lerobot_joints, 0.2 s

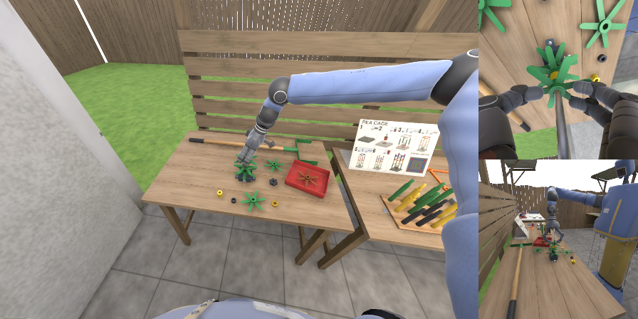R joints 103 34 -106 111 -59 9 13, 720 -21 150, 3 33 -95, -92 39 10, 44, tips 0 -36 159, 15 33 159, -15 29 160. Torso joints 628. Base. Head 1 43. Camera 139 -3 689, 73 2 -68, 2 -100 0
{"j1.pos": 103.2, "j2.pos": 34.4, "j3.pos": -106.1, "j4.pos": 111.3, "j5.pos": -59.2, "j6.pos": 9.2, "j7.pos": 12.5, "grip.pos": 29, "thumb_x.pos": 0.0, "thumb_y.pos": -35.7, "thumb_z.pos": 158.9, "index_x.pos": 15.2, "index_y.pos": 33.0, "index_z.pos": 159.3, "middle_x.pos": -15.2, "middle_y.pos": 29.5, "middle_z.pos": 160.1, "t1.pos": 628.5, "forward.pos": 0.0, "left.pos": 0.0, "turn_left.pos": 0.0, "pan.pos": 1.2, "tilt.pos": 43.0}

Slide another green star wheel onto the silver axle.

{"j1.pos": 103.4, "j2.pos": 34.7, "j3.pos": -105.9, "j4.pos": 111.5, "j5.pos": -59.4, "j6.pos": 9.6, "j7.pos": 12.6, "grip.pos": 27, "thumb_x.pos": 0.0, "thumb_y.pos": -33.6, "thumb_z.pos": 158.5, "index_x.pos": 15.2, "index_y.pos": 30.0, "index_z.pos": 160.3, "middle_x.pos": -15.2, "middle_y.pos": 29.9, "middle_z.pos": 160.1, "t1.pos": 628.3, "forward.pos": 0.0, "left.pos": 0.0, "turn_left.pos": 0.0, "pan.pos": 1.1, "tilt.pos": 43.0}
